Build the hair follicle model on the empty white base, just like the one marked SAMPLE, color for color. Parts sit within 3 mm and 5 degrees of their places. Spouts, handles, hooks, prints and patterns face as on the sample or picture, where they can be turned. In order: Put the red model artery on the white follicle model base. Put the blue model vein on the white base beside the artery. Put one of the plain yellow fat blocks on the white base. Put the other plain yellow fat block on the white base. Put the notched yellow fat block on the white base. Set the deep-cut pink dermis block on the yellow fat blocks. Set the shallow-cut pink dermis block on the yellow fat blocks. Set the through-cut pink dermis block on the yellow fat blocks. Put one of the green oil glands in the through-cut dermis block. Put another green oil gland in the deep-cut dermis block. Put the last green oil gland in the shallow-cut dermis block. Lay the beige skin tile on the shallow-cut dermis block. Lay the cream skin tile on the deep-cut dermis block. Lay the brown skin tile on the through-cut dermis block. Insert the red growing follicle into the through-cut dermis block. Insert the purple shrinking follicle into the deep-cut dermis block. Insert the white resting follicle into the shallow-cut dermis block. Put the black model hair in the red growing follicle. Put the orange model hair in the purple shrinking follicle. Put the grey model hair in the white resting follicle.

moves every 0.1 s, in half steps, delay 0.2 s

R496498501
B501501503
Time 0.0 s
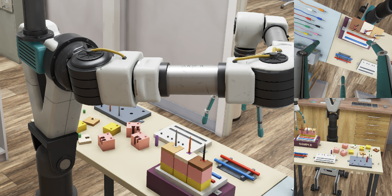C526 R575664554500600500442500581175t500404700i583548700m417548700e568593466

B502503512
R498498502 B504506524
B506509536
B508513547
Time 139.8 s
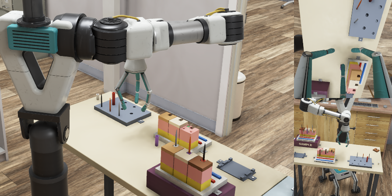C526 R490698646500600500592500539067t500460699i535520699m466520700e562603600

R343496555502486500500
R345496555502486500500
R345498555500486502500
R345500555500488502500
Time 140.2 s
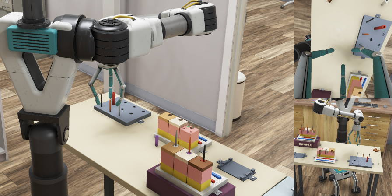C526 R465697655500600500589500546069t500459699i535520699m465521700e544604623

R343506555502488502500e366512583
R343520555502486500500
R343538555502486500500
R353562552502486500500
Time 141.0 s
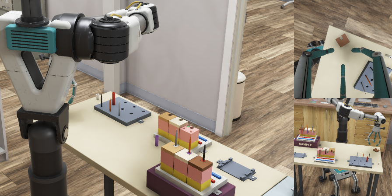C526 R417711673501600499581500558069t500459699i535520699m465521700e497615645

R477552506
R492530501
R498514498
hold
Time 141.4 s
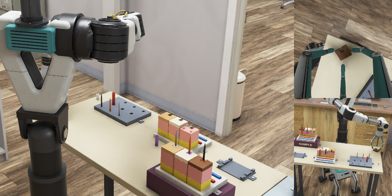C526 R411721675500600500581500559069t500459699i535520699m465521700e490622645

hold
hold
R498506500500498500500
R498512500
R498518498
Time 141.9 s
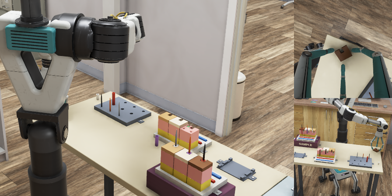C526 R411722675500600500581500559069t500459699i535520699m465521700e490622645

R498518498
R498516498
R496512497t500503500i498499500m502498500
R496508497t500505500i496498500m504497500
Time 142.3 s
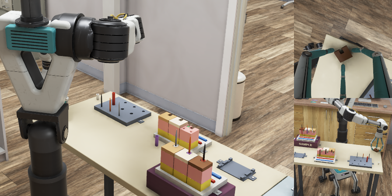C526 R411724675500600500580500560069t500459699i535520699m465521700e490624645

R496504497502500500500t500505500m504497500
Rt500505500i496498500m504498500
Rt500505500i496498500m505498500
Rt500505500i496498500m505498500
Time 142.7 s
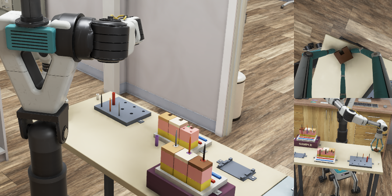C526 R411726675500600500580500560060t500464700i532518699m469518700e489625645

R498498500t500501500i496498500m501500500
Rt500504499i495497499m505496499
Rt500509498i489494498m511492497
Rt500513497i485491496m517490495
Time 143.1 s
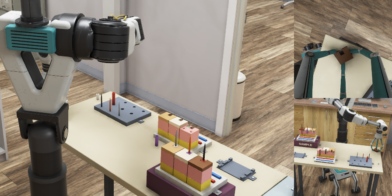C526 R411727675500600501580500560054t500467700i529517699m471517700e489625645

hold
R498494498
R498490498m515489496
R503478496500502500500
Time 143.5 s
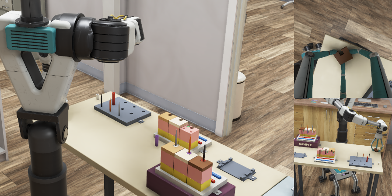C526 R411727676500600500580500560051t500469699i527516699m472517699e489625645

R511464494500506500500
R531446485500516500500
R557430475500530500500
R587416462500546500500
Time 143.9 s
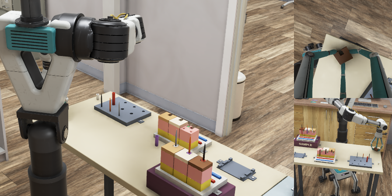C526 R413722675500600501582500557051t500468699i527515699m472517699e493622645

R618406449498562500500
R638406440498572500500
R649416434498578500500
R651434432498580500500e652454426
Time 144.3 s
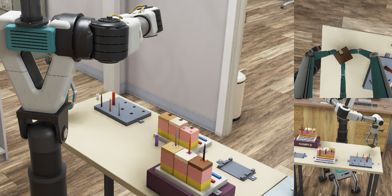C526 R427709669499600501594500535051t500468699i527515699m472517699e506615643

R651450432498580500500i486494496m514488496e644462415
R651466434498580500500e638474402
R651482432496580497500e636484389
R653492432498580498500i488493497m516489496e628492376
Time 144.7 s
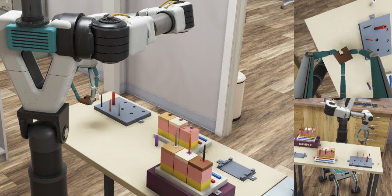C526 R455698657499600501599501485051t500468699i526516698m471516699e538606628

R651498432498582498500e620496364
R651498432498582500500e612494351
R651498434498580500500i489492497
R651498434498580500500
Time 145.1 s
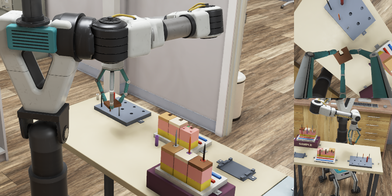C526 R478697648499600501585501447051t500468699i526516698m471516699e554605612

R651496434498580498500
R651498434498580498500e558502321
R651498432498580498500e545498319
R651498434498580498500
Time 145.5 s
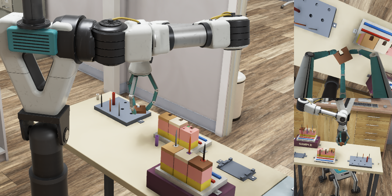C526 R507698635499600501547501412051t500468699i526516698m471516699e572605578

R651498434498580498500
R642498437498576500500
R629498443500568500500
R605502453500556498500
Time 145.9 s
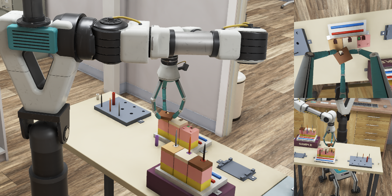C526 R529698626499600500508500400051t500468699i526516698m471516699e575605556

R577508466500540498500
R546516479498526498500
R520520489
R505518495
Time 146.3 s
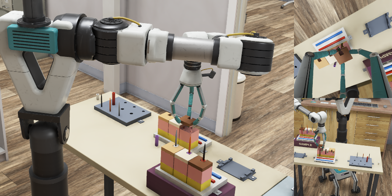C526 R547699618499600500476500403051t500468699i526516698m471516699e574605536

R498510498
hold
hold
hold
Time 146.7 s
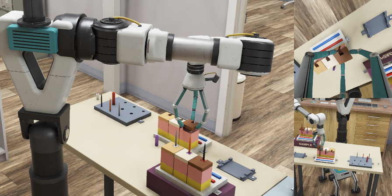C526 R549702618500600500474500403051t500468699i526516698m471516699e574605536

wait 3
R494502501500498500500t499512497i490492497m516489495
R491504503498496500500
R491506503
R494506501498496500500
R496506499i489494498
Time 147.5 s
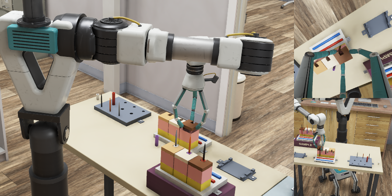C526 R548702618500600499475499403051t500468699i527515698m472516699e574605537

R496508497
R496512497
R496516497
R496514497
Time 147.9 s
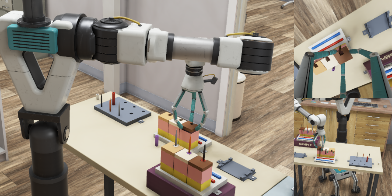C526 R548704618500600499476499403051t500468699i528515699m472516699e575606539

R496512497
hold
hold
hold
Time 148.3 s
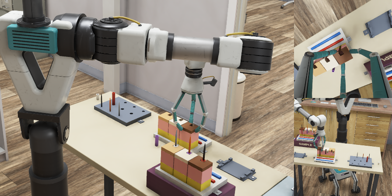C526 R547706618500600499476499403051t500468699i528515699m473516699e575606539

R498504498t499512498m513488496
R498502498t500509498i491496498m510491497
R498500498t500503500i497499500m503497500
Rt500499500i501500500m500501500
R496500497t500499500i501500500m499501500
Rt500498500i502501500m499501500
Rt500498500i502501500m498501500
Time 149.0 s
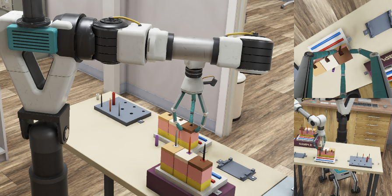C526 R548705618500600499476499403053t500467699i528516699m472517699e575606539

Rt500496500i504503500m496502500
Rt500495500i504503500m496502500
Rt500497501
R498490500m498501501
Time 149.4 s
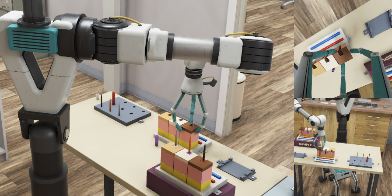C526 R547706618500600499476499403061t500463699i532518699m469519699e575606539

R498482500i501501501
R496468501
R493454503
R481452515500496500500t500506500i495497500m505497500
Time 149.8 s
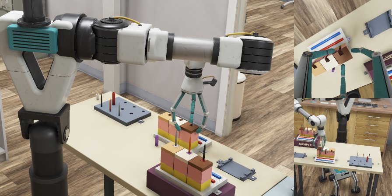C526 R547705618500600499476499403066t500461700i534519699m466520700e575606539

R466460533500494500500t500511500i490495500m510494500
R444476557500488500500t500512500i489494500m511493500
R423488582500486500500t500512500i489494500m511493500
R406494600500482500500t500503499i497498499m503498499
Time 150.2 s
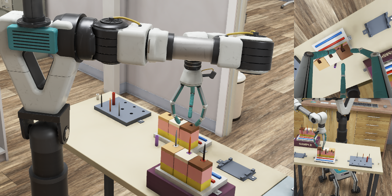C526 R545698621500600499478499402050t500469700i528516700m473516700e575605543

R394496610500480500500t500507498i491495497m508495497e490492655
R390498613502478500500t500503500i496498500m503498500e477488660
R389496617502478500500t500503500i496498500m504497500
R389498617502478500500t500499501i502501501m498501501
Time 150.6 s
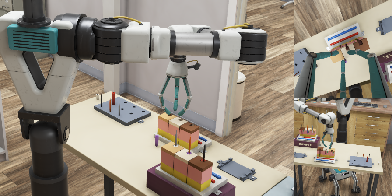C526 R532697635500600498487498401033t500477699i520512699m480511699e575605561

R389496617502478500500t500502500i498499500m502499500
R389498615502478500500t500506499i492495498m507496498
R389496615502478500500t500501500i498499500m502499500
R389496617504480501500t500498501i503501501m497502501e420502627
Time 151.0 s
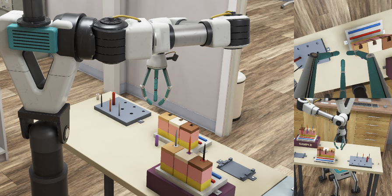C526 R514697655500600499500499400027t500480699i517510699m483510699e568604589

R389498617502478500500
R389498617504478501500
R389496615502478500500i501501500
R397500608504480501500
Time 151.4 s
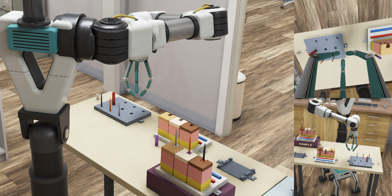C526 R496697675500600499512499401025t500481700i516509699m483509699e554605612

R407510596502482500500
R427524575502486500500
R449540552502490500500
R468546531
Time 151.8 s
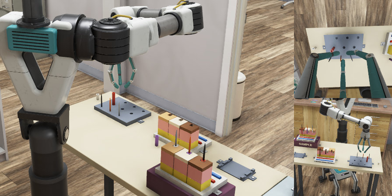C526 R478698695500600499525499403027t500480700i517510699m483510699e533608631

R484542513
R493526505
hold
hold
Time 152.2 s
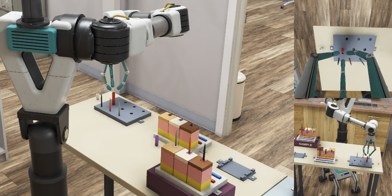C526 R472704701500600499528500404027t500480700i517510699m483510699e528611634

hold
hold
R498504498
R498512498
R499516496
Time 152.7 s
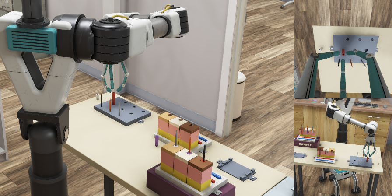C526 R472706701500600500528500404027t500480700i517510699m483510699e528612634

R498518498
R496512497
R496510497t500503500i498499500m502499500
R496506497t500506500i496498500m504498500
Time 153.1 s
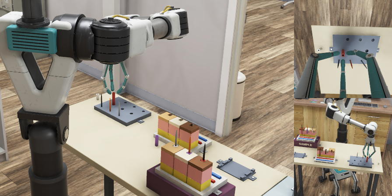C526 R473709701500600500528500404027t500480700i517510699m483510699e528613634

Ri496498500
Rt500506500i496498500m504498500
Rt500506500i496498500m504498500
Rt500506500i496498500m504498500
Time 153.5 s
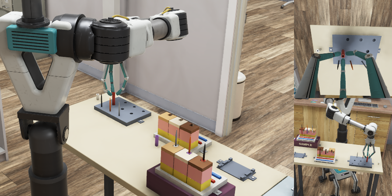C526 R472710701500600500528500404018t500486700i514508699m486508699e527614634

Rt500506500i496498500m504497500
Rt500502499i498498499m502498499
Rt500503498i496497498m504498498
hold
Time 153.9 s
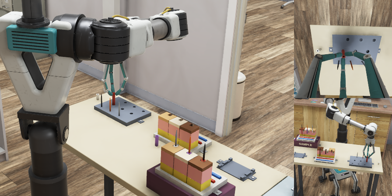C526 R472710701500600500528500404010t500492700i511507700m489507700e527614634

hold
Ri497498499m503498499
hold
R498494498
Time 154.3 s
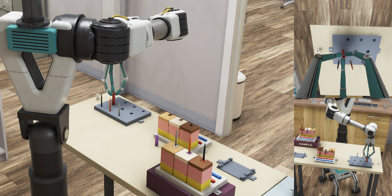C526 R472710701500600500528500404010t500492699i511507699m489506699e527614634

R498490498
R498478498
R498462498
R503444492
R513426484
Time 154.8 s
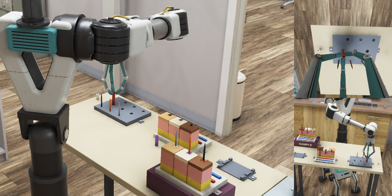C526 R472708701500600500528500404010t500492699i511507699m489506699e528613634

R532414465
R553406440e571444453
R577408416
R596418397
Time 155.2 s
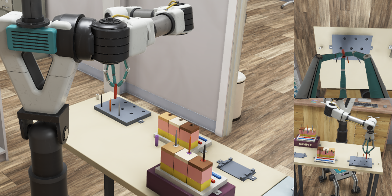C526 R476697698500600500528501404010t500492699i511507699m489506699e532609632

R609436382
R614452377
R614468377t500502500i496499499m503499499
R612484377
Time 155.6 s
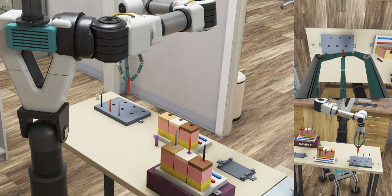C526 R494684679500600501528501404010t500492699i511507699m489506699e554599613

R612492377
R614496377
R614498377
R614498377
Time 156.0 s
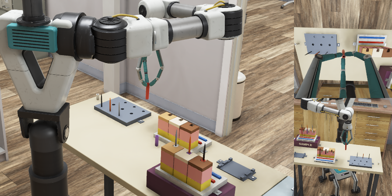C526 R511682661499600501528501404010t500492700i511507700m489507699e565599595

R614498377
R614498377t500502499i496497498
R607498382
R597498393
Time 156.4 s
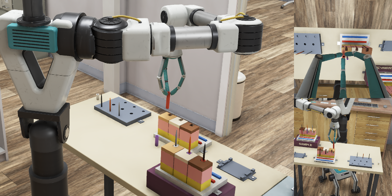C526 R533682639499600501528501404010t500492700i511507699m489507699e575602560

R578502412
R557508437e491512409
R533516461e491512444
R515520480
